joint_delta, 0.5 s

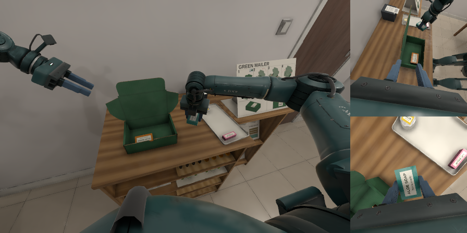R joints 87 44 -93 103 -108 87 -86, 503 -218 107, 21 -15 -97, -57 -82 0, 49. L joints 81 38 -55 65 112 -92 -59, 571 178 279, 1 -72 -70, -100 -1 0, 39. Torso joints 366. Base. Head -15 42. Camera 110 -22 501, 72 -19 -67, -26 -97 0

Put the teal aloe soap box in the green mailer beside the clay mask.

R516340494449519457328494 L503500500499501498501500 T498 B500500500
